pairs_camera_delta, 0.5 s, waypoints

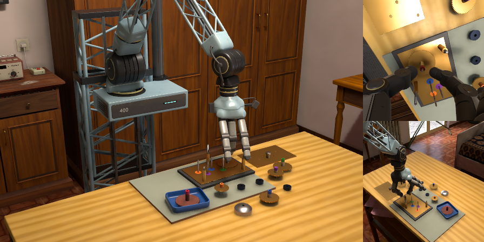R 156 84 1511, 3 96 29, 14 28 -95, 22, tips 0 -23 176, 30 117 163, 0 22 178, -30 118 162. Camera 699, -1 -94 -35

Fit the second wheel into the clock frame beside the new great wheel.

position x=+159 y=-9 z=-1 rotation rx=+0.5 ry=-4.4 rz=-1.3 grip=+1 thumb thumb_x=+0 thumb_y=-1 thumb_z=+0 index index_x=+0 index_y=+8 index_z=-6 middle middle_x=+0 middle_y=+0 middle_z=+0 ring ring_x=+0 ring_y=+7 ring_z=-6
